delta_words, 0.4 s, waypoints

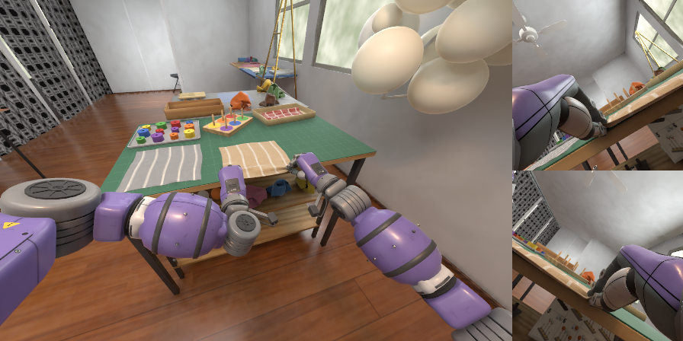R 118 347 475, -36 59 73, -26 -81 53, 0, tips 14 40 125, 22 48 125, 2 49 126, -12 46 122. L -71 345 419, -20 59 79, 15 81 -57, 0, tips 14 -39 125, 22 -51 126, 7 -49 125, -12 -47 122. Base. Head 0 37. Camera 360, 0 60 80, 100 0 0

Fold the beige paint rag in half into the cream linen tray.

R left 2 up 8 away 3 cw 1t506539479i496479489m504487492 L up 7 away 2 tipnear 1t506460479i497525488m498509495r500500500 B500500500 E500500
